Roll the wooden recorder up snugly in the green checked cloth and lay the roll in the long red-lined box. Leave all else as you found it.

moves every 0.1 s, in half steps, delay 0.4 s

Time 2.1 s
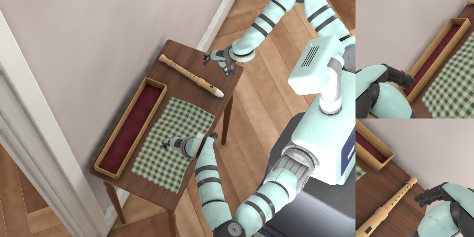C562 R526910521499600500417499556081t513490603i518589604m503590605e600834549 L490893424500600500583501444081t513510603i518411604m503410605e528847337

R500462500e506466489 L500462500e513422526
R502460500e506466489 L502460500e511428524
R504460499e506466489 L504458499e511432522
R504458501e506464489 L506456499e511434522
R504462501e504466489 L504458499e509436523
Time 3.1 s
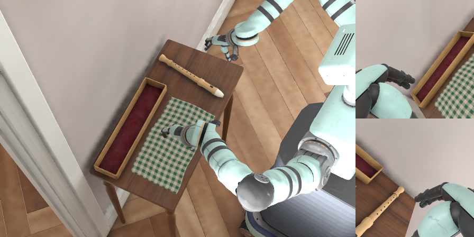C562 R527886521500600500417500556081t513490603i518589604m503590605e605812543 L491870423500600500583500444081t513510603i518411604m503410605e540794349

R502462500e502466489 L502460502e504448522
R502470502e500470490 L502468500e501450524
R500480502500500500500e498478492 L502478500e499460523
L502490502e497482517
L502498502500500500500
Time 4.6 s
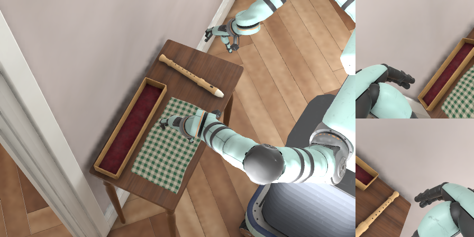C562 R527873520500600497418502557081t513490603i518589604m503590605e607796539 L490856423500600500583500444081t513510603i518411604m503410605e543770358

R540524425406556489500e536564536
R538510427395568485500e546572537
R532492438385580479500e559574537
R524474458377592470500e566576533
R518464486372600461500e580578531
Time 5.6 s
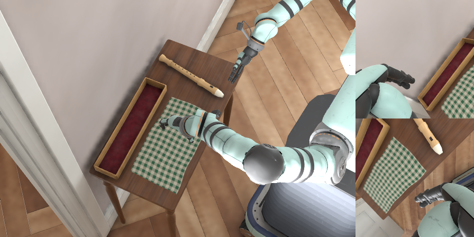C562 R539876492437501422499600502081t513490603i518589604m503590605e627824554 L490856423500600500583500444081t513510603i518411604m503410605e543770358

R570550612372606443500
R588564600378602443500
R603570583387598448500
R613570563398594451500e584502481
R615566542409588453500e574496481
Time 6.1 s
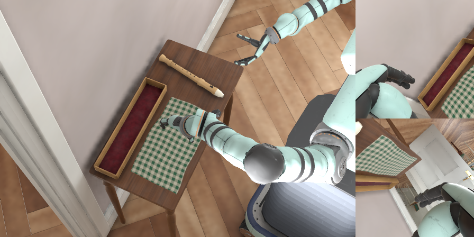C562 R547879521403514522483529406081t513490603i518589604m503590605e655838557 L490856423500600500583500444081t513510603i518411604m503410605e543770358

R613558524422580457500e562486483
R606548511433572461500e552480485
R592536500444562467500e540482488
R576526493457550470500e531486490
R562518491469538476500e523488491
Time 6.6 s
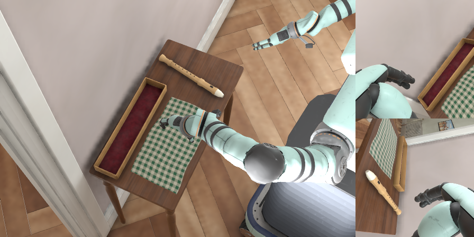C562 R577900540461585535412477457081t513490603i518589604m503590605e678839552 L491856423500600500583500444081t513510603i518411604m503410605e543770359

R543510491478526482500
R525504493488516490500
hold
R504498499
hold
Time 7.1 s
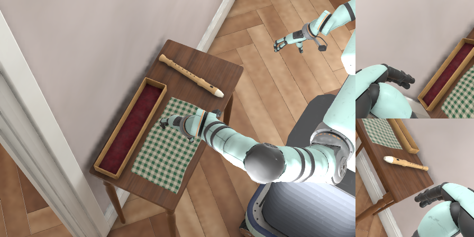C562 R600909538497600504401497511081t513490603i518589604m503590605e689835549 L490856423500600500583500444081t513510603i518411604m503410605e543770359

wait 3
R502496498
R502494498
hold
R502496498
hold
hold
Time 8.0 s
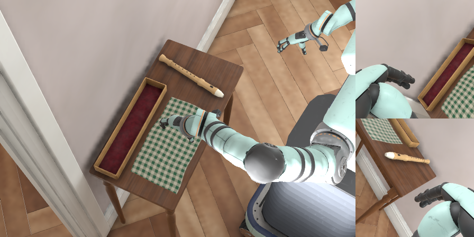C562 R602910538500600500401500515081t513490603i518589604m503590605e690833549 L490856423500600500583500444081t513510603i518411604m503410605e543770359

B502503501
B509510505
B517520510
R491496496500500498500 B525530515
B532537519
B537543522
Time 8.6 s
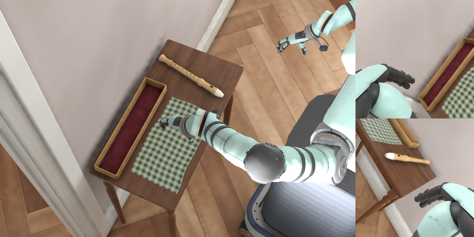C562 R602909538500600500401500515081t513490603i518589604m503590605e689833549 L490856423500600500583500444081t513510603i518411604m503410605e542770358

B539546523
B538545522
B535541521
B530535518
B523527514
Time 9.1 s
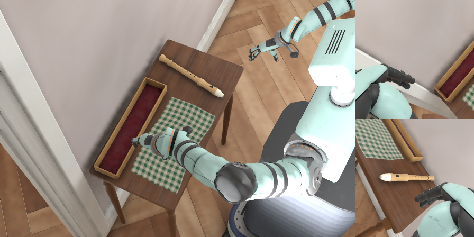C562 R573909529500600500400500509081t513490603i518589604m503590605e660833546 L469856408500600500586500450081t513510603i518411604m503410605e525770347

B514517508
hold
hold
hold
hold
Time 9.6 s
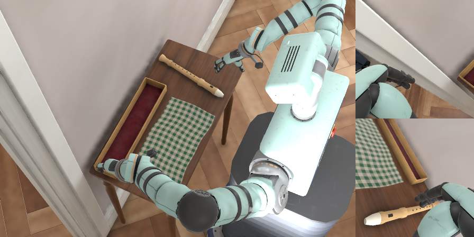C562 R538909516501600500400501502081t513490603i518589604m503590605e626833540 L443856387500600501590500456081t513510603i518411604m503410605e506770331

hold
hold
hold
hold
hold
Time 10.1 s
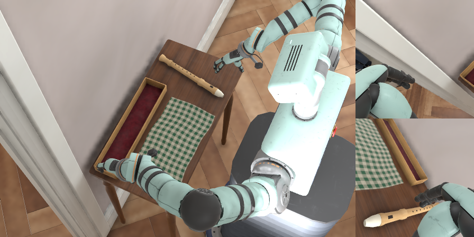C562 R539909516500600500400500501081t513490603i518589604m503590605e623833539 L444855388499600500590501456081t513510603i518411604m503410605e504770330

hold
R493500504500492500500t500503501i500497501m500497500 L511504485500506500500t500497501i500503501m500503500e500518469
R481502508500482500500t500509501i500491501m500491500 L522512469500512500500t500492501i500509501m500509500e505538434
R469506510500476500500t500512501i500489501m500488500 L537522443500514500500t500488501i500511501m500512500e521554404
R458510517500472500500t500512500i500488500m500488500 L554532424500516500500t500488500i500512500m500512500e540560394
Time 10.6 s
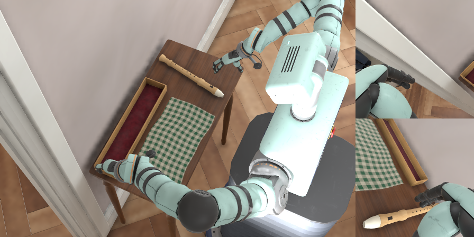C562 R538909516500600500400500501081t513490603i518589604m503590605e623833539 L443856387500600500590500456081t513510603i518411604m503410605e504770330

R453510520500472500500t500511500i500489500m500488500 L564544424500516500500t500489500i500510500m500512500e547538421
R453510522500472500500t500503500i500498500m500498500 L567552437500514498500t500489500i500511500m500512500
R454512526500472500500t501516499i500490499m500494499 L565564466t500493500i500507500
R452514526500470500500t500504500i500497500m500496500 L559578498498498498500t500489499i500505499m500502499
R452514524500470502500t500512499i500493500m500495500 L546584527500494500500t500499500i500502500m500502500
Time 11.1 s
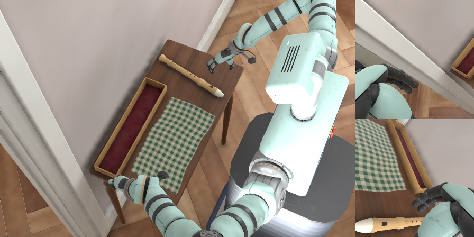C562 R530912519500600500402500482061t513503605i518575605m503576605e616833541 L453862374499600501584501446060t513497605i518425606m504424605e509781311

R451514520500472502500t499497500i500501500m500498500 L534584548500492502500t500497500i500503500m500504500e457674462
R455516517502472500500e474524495 L530582557500492502500t501490498i500508499e461692481
R459522519502470500500e448542486 L530580559500494500500t500499500i500502500m500501500
R461530520500470500500t500497500 L531580561500494500500t500492499i500506499m500503499
R467534517500472502500 L532580565500494502500t499504501i500498501m500501500
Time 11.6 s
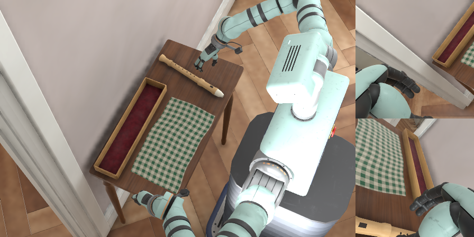C562 R517916526500600499410500456040t513515604i518567605m503569605e602838542 L467883372499600500583501444040t513486604i518434605m504433605e510797299

R480540510500472502500 L531582563500494502500
R489538504502472500500 L530578559500494502500m500499501
R496528501502476500500 L527570554500494502500t500502500
R502516498500480502500 L523560544500494502500e514574550
R502506498500488502500 L519542531500494502500
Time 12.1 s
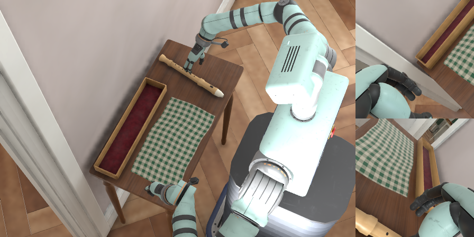C562 R506925531500600499426500433046t512510604i518568605m504568605e587850538 L474906389499600501587502450031t513482604i518439605m504438605e504845302

R502500500 L512526520502494500500
L506512509502496500500
hold
L502498498
hold
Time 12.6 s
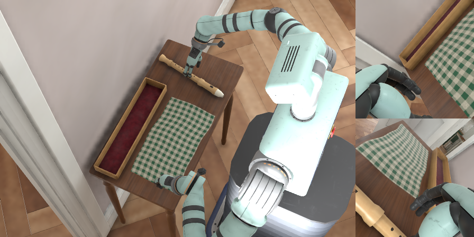C562 R505931531500600499439499421046t512510604i518568605m504568605e580856533 L480922401497600501589503454035t512485604i518437606m504437606e508870316

hold
hold
L502496498
hold
L502496498
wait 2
R502512498t500502500i500498500m500498500
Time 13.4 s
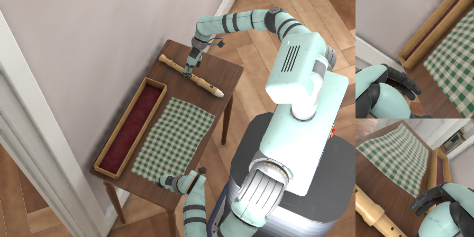C562 R505931531500600499439499421046t512510604i518568605m504568605e580856534 L480924402498600501590503456035t512485604i518437606m504437606e509872317

R502530498t500505500i500497500m500499500
R502540498t500503500i500498500m500498500
R502544498502502500500t500502500i500499500m500499500
R504536497t501506500i500496500m500497500
R504522497t500503500m500496500
R502510498t500503500i500498500m500499500
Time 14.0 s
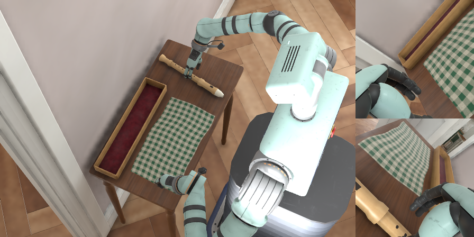C562 R505936531500600499439499421042t513513604i518566605m504567605e578859532 L481924402498600501590503456035t512485604i518437606m504437606e509871317

Rt500499500i500499500m500499500
Rm500499500
Rt500502500i500497500m500498500
Rt500504500i500495500m500496500
Rt500505500i500495500m500496500
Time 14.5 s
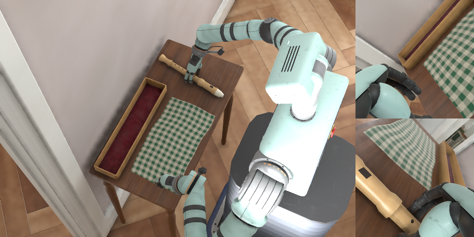C562 R505943531500600500439500421034t513516604i518563605m504564605e575863528 L480924402498600501590503456035t512485604i518437606m504437606e509872317

Rt500504500i500495500m500496500
Rt500504500i500495500m500496500
Rt500504500i500495500m500496500
Rt500504500i500495500m500496500
Rt500499500i500500499m500496501
Ri500501500m500496501
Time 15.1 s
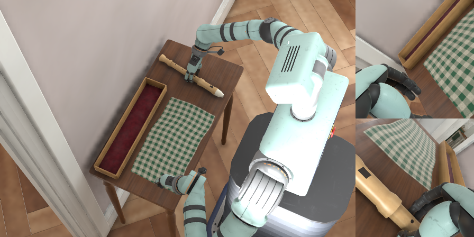C562 R505943531500600500439500421027t513520605i518558605m504560605e575863528 L480924402498600501590503456035t512485604i518437606m504437606e509871317

Rt500505499i500496499m500500499
Rt500511498i500493499m500500499
Rt501514497i500491498m500499499
Rm500497499
Ri499491498
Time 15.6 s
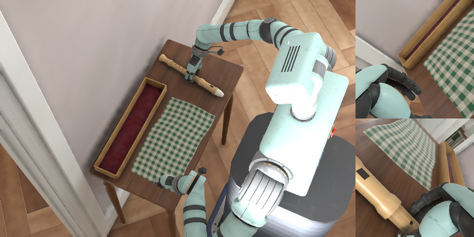C562 R505943531500600500439500421022t513521605i518555605m504554606e575863528 L480924402498600501590503456035t512485604i518437606m504437606e509871317

Ri499490497
hold
hold
hold
R502486500
R500470498
